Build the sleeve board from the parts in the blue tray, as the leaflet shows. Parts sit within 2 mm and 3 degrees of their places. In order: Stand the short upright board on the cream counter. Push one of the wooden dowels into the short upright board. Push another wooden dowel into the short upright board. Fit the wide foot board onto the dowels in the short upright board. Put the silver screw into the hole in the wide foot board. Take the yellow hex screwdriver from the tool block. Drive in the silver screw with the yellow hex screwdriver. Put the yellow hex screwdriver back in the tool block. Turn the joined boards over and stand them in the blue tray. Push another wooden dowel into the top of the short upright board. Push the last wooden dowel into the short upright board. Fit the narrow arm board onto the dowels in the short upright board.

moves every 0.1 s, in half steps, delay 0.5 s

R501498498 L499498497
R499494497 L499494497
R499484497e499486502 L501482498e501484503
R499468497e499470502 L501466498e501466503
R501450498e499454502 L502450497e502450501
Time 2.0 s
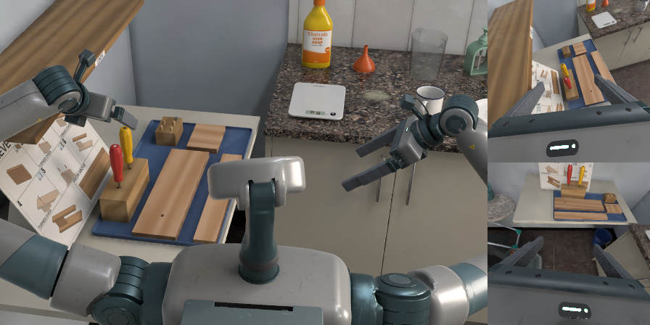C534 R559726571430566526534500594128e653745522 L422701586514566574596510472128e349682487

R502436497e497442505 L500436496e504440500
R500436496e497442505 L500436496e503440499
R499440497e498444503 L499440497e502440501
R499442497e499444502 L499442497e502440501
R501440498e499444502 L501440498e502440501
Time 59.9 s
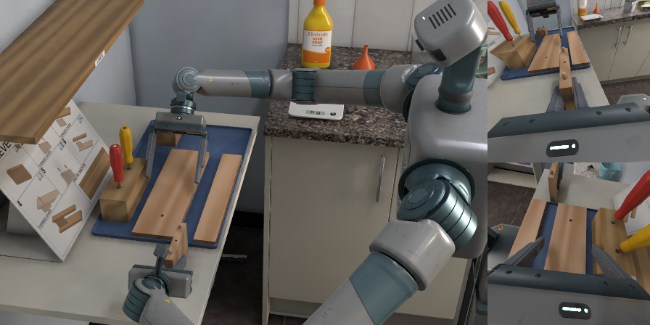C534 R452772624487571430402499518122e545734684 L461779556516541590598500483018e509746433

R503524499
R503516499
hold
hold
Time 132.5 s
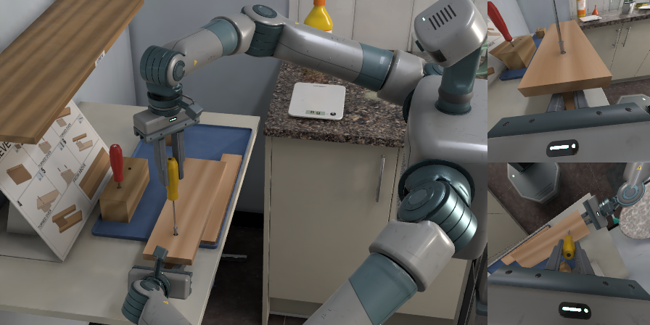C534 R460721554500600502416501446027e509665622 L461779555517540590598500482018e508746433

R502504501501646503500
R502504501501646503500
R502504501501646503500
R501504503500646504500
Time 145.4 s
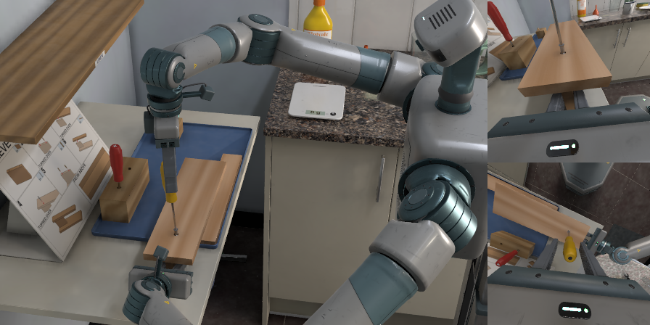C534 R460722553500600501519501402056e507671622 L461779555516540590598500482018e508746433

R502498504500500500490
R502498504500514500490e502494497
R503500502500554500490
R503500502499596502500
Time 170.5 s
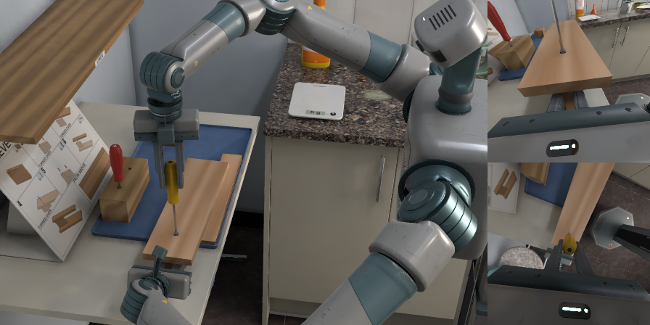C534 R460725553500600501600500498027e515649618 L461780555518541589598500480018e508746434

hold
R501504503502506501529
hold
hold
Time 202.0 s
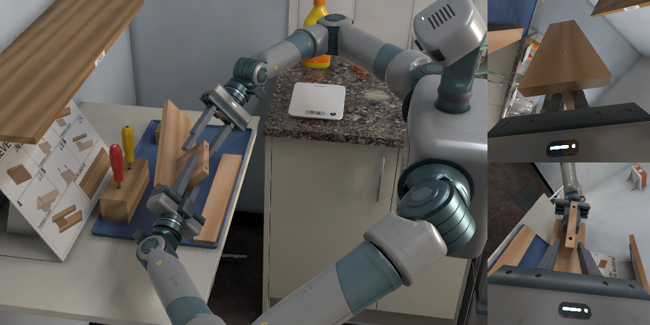C534 R468735595448546427435424498045e563705704 L472732587528474592436423498018e497745451

Le503510506
Le503510506
Le503510506
Le503510506
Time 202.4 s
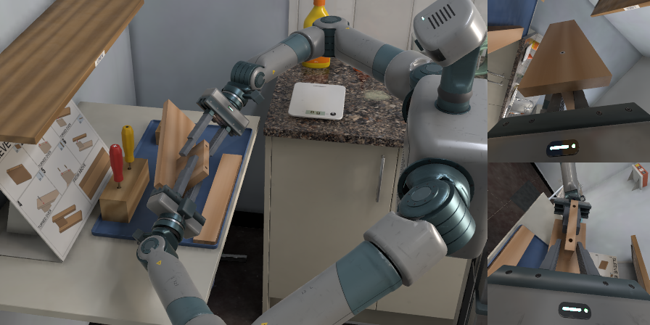C534 R467736593448546428435424498023e561706703 L473731587528474592436423498018e497745451

Le503510506
Le503510506
Le503510506
Le503510506
Le503510506
Le503510506
L503496499500500500522e503510506
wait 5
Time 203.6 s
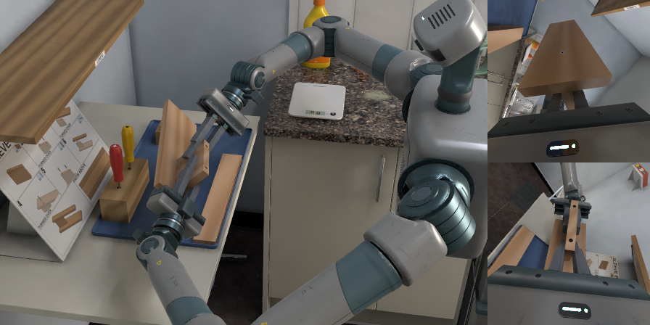C534 R467736593448546428435424498017e561706703 L473731587528474592436423498018e497745451

hold
hold
hold
L503500499
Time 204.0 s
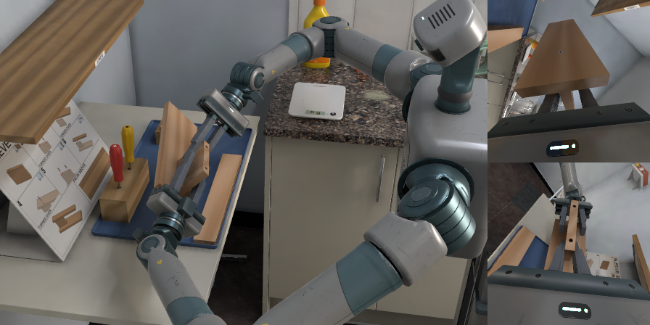C534 R467737593449546427434425499017e561706703 L473731587528474592436424498040e497746452

hold
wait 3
L497504477
L490510454
L481518426
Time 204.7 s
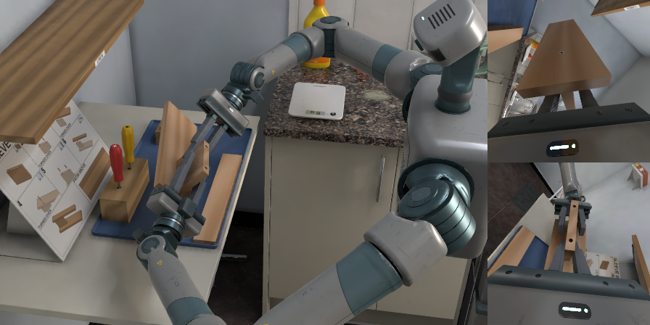C534 R467737593449546427435424499017e561706703 L473731587528474592436424498040e497746452

L475522409
L474524403501500503500
R503496499502500501500 L475524409500502507500
R498502503501502494500 L480520428501502517500
R490508508500504484500 L484516449501504526500
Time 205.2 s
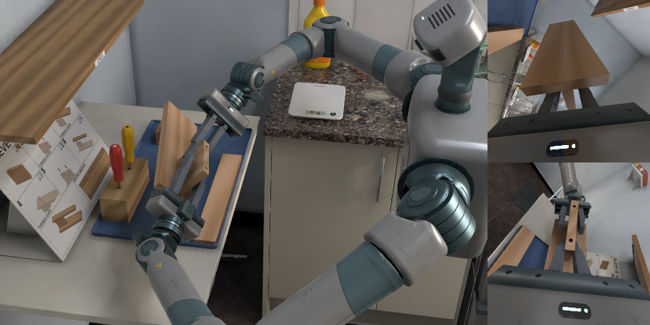C534 R467737593449545427435424499017e561706703 L472732585528474592436424498040e498746450

R482518515500506472500 L488512470502506536500
R477522519501508463500 L490508482501508542500
R475526522499508458500 L492508490500508547500
R474526524500508456500 L493508491502506548500
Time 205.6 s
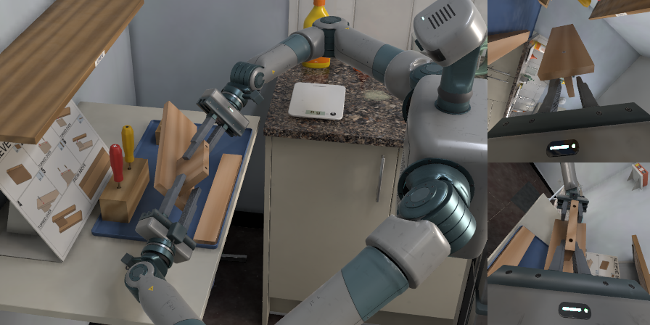C534 R467736593449546427435424499017e561706703 L467736570528474592437423498040e502745442

R474528524499508455500 L495508492502506548500
R474526524499510455500 L493508491502506548500
R474528524499510455500 L492508493501508549500
R474526524499510455500 L491508492501508549500
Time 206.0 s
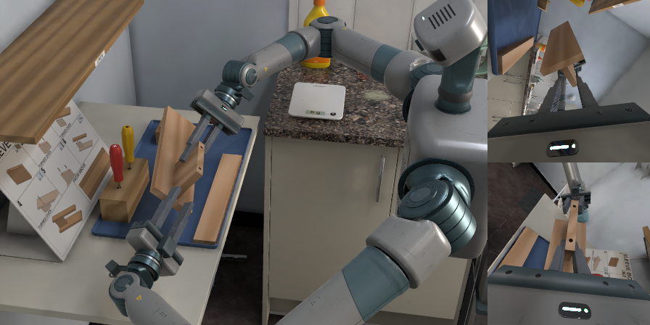C534 R464740595454552428424435501017e558705701 L465739563535479591451413499040e501743442

R474526524499508455500 L492508493501508549500
R474526524498508457500 L491508492502506548500
R473534521497508461500 L491508492502506548500e482474515
R473544521499510467500 L491510492502506548500
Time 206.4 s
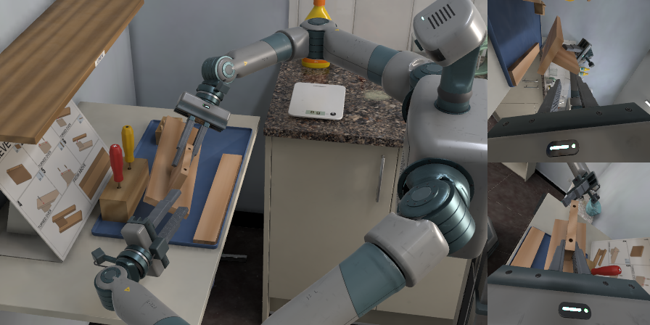C534 R459745599466562429410458506017e551705697 L463741562543489590476403500040e498741445

R475560522500510477500 L491508492501508549500
R479570520501508487500 L490510494499508548500
R486570515501506494500e482530480 L490508494499506548500
R492562509 L489512496502506548500
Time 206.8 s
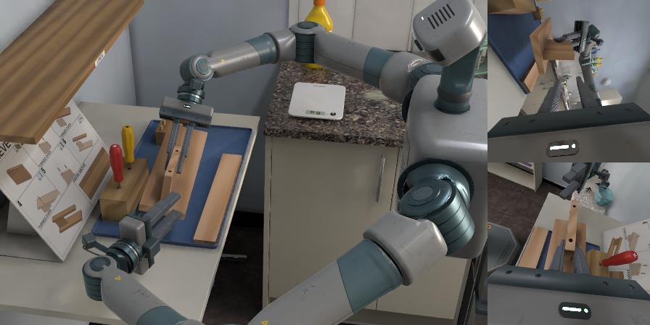C534 R455750603481568429402483511017e543705691 L461743561548501588504400499040e495738447

R499548506 L487516499502506548500
R502536501 L484520504502508548500
R502524501 L482524510501508549500
R503516499 L482530515501506549500
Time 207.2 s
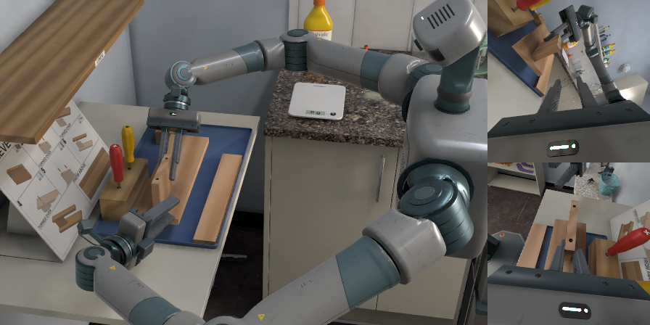C534 R450760606488569429401499516017e538709686 L459745560549514586531405498040e493733448

L480532518501506549500
L480532518502506548500
L477532519502506548500
L477532519502506548500
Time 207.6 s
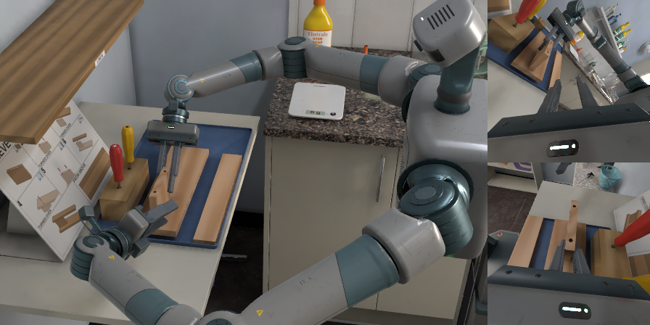C534 R449770607488569429401500517017e537713685 L456747560547527584555417496040e492731449

L477530519501506549500
L477530519499506548500
L477530519499506548500
L477530519502508548500
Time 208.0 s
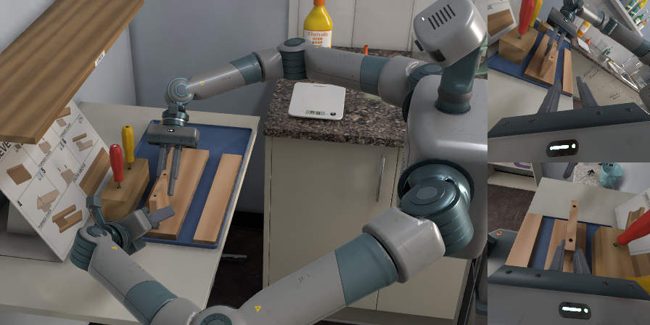C534 R449771607488570430402500517017e537713684 L453753562541538583576435493040e491730451

L477530519502508548500
L478530517502506548500
L481526517501504542500
L486520512500504535500e501502503
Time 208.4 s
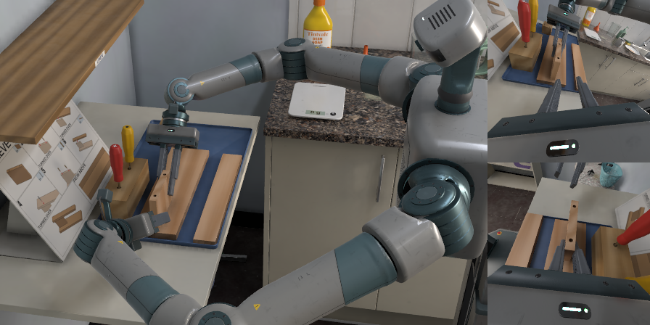C534 R449771607488570430402500517017e537714684 L449758566532548582590458489040e490731453

L490512508e497496505
L495504504500502512500e497496505
hold
hold
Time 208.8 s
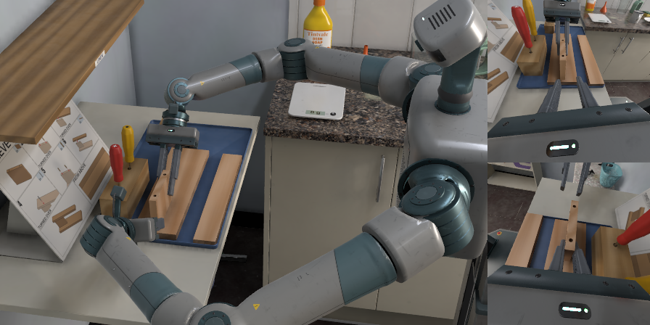C534 R449771607488570430402500517017e537714684 L445763569521555581598484485040e490732453

hold
R503502499500500500523
hold
R503500499
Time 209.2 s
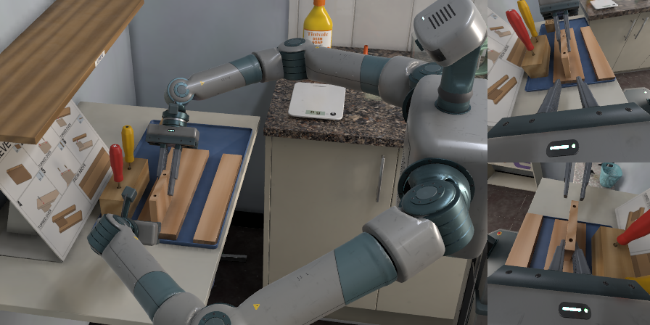C534 R449771607488570430402500517017e537714684 L442766570514557581599499483040e490732453

L503498499
hold
hold
hold
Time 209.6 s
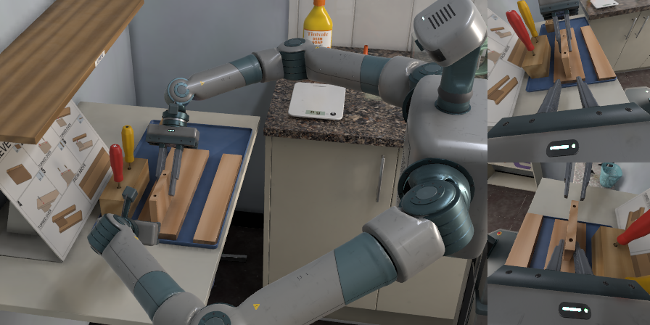C534 R449772607488570430402500517038e537714684 L442766571514557581599500483040e490732453

hold
hold
R502498501
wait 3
R505482515
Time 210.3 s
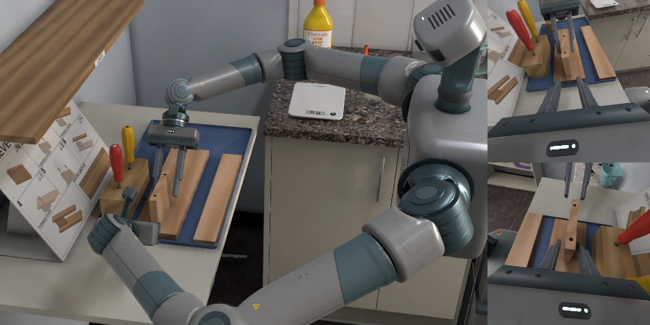C534 R449772608488570430402500517040e537714684 L442766571514557581599500483040e490732453

R508466530
R510446550500502500500
R512436563500506500500
R506432573500516500500
R499432576500526500500
R491438578500536500500
R486444578500542500493
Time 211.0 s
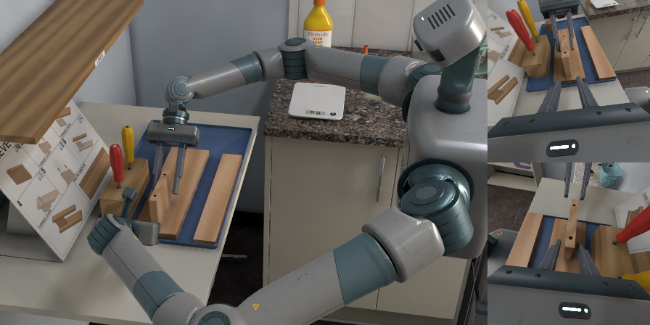C534 R449770610488570430402500517040e538713685 L442767571514557581599500483040e490732453

R485456580500544500500
R484468581500546500493e548472533
R483480583500548500500
R484490586500548500496
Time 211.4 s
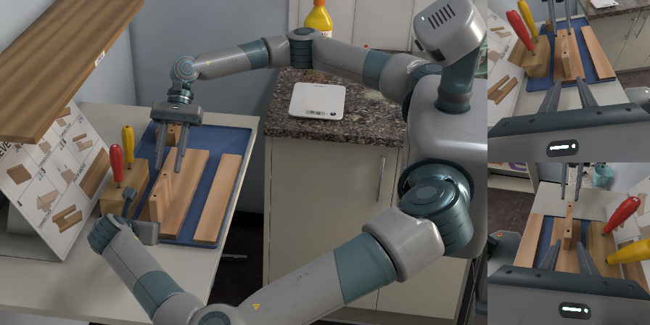C534 R449760621483570431403500525040e544708691 L442766571514557581599500483040e490732453

R484496586500548500500
R484498586500550500500
R485498584500550500500
R487496585502550501500
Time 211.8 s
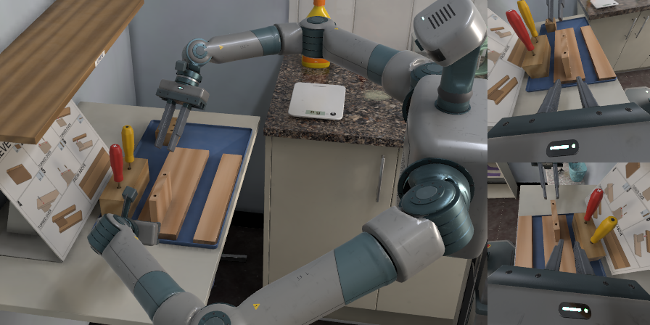C534 R447752634466570437412500547026e552703698 L442766571514557581599500483040e490732453

R487498585502548501500
R486500587502548501500e521478508
R488508588500548500500
R488514588500548500500
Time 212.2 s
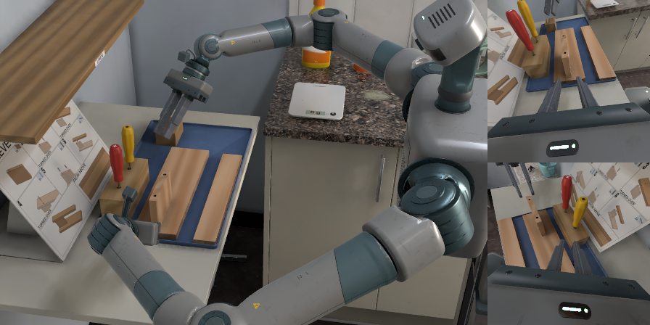C534 R444751648451570449428501570022e560700703 L442766571514557581599500483040e490732453

R489520586500550500500
R490524587500550500500
R491532583502546501500
R493536575502542501500
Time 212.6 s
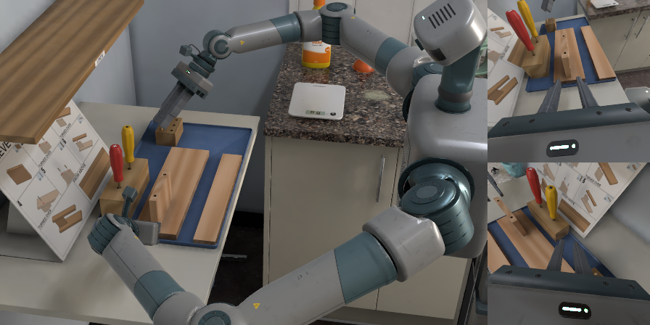C534 R441752663438570465450500587022e566696705 L442766571514557581599500483040e490732453

R495540560500534500500
R497536545500526500500
R499524525
R500512512
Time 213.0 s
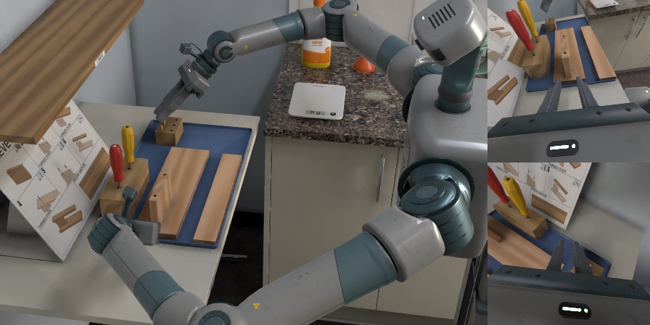C534 R438755677431571482476501597022e568695706 L442766571514557581599500483040e490732453

hold
hold
hold
hold
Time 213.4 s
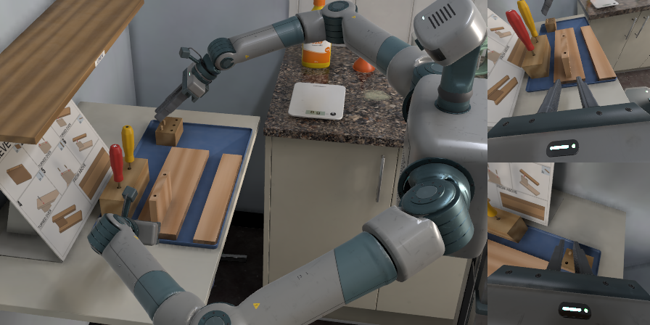C534 R437761688429571497496501600022e567697706 L442766571514557581599500483040e490732453

hold
hold
R502496497
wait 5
R502506497
R502516497e489500496
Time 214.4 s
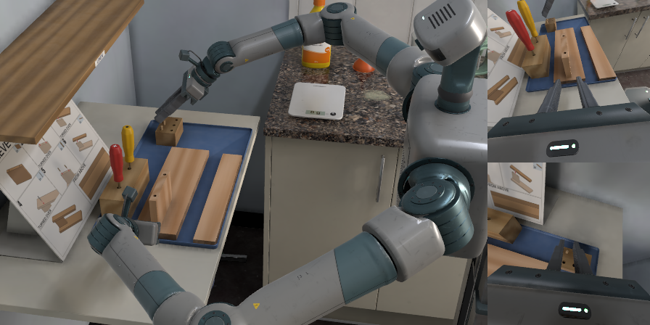C534 R437763690429571499499500600022e567697706 L442766571514557581599500483040e490732453

R502528497501502498500e483504493
R501532498e485510494 Le499504506
R502530497
R502526497
R502516497
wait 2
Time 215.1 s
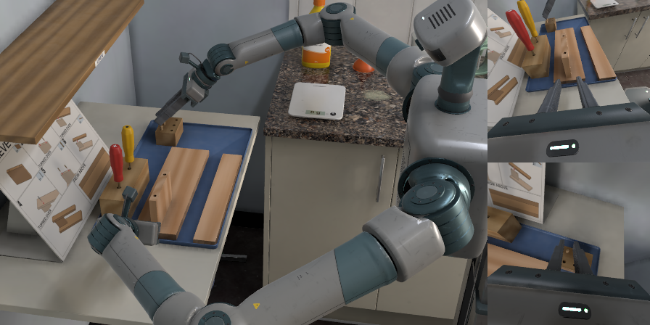C534 R437766690429571499500500600022e566698706 L442766571514557581599500483040e490732453

R503498499502500501478
hold
hold
R502496497
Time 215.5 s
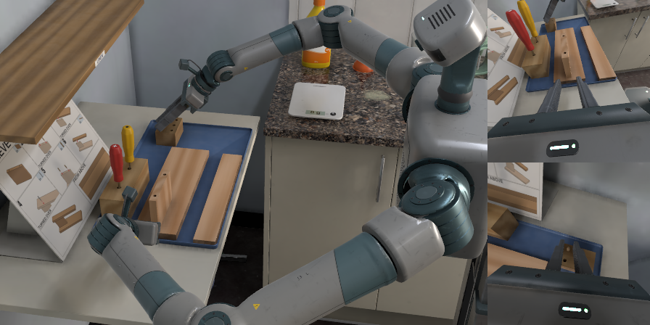C534 R437770690430571500500500600022e565700705 L442766571514557581599500483040e490732453

hold
hold
R502480497
R502462497
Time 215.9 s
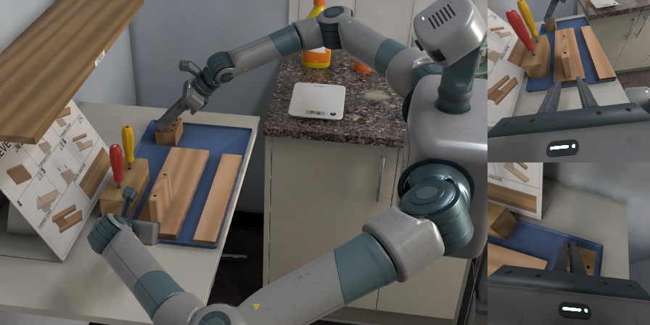C534 R437771690430571500500500600006e565700705 L442766571514557581599500483040e490732453

R503440488
R504430474500498500500
R504422449500496500500
R505422424500494500500e491464495
R507428402500492500500e478468490
